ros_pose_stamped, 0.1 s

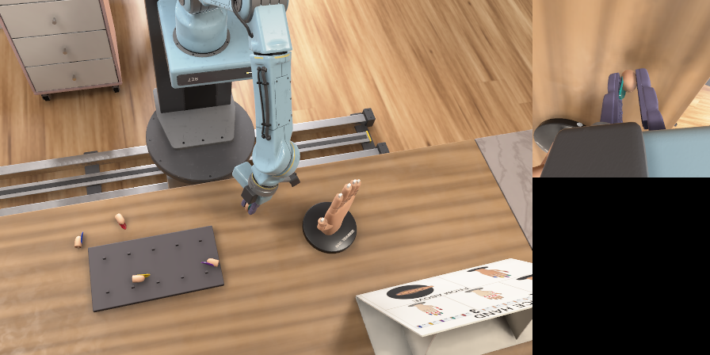R 638 19 42, 12 -24 -96, -90 -43 -1, 15. Base. Camera 1141 -174 1129, -46 20 -87, 23 97 10
pose: {position: {x: 0.6375, y: 0.0194, z: 0.0417}, orientation: {x: 0.837, y: -0.530, z: 0.118, w: 0.069}}
gripper: {position: 0.0152}
base: {forward: 0.0000, left: 0.0000, turn_left: 0.000}

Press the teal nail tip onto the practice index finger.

pose: {position: {x: 0.6513, y: 0.0446, z: 0.0877}, orientation: {x: 0.844, y: -0.519, z: 0.119, w: 0.067}}
gripper: {position: 0.0002}
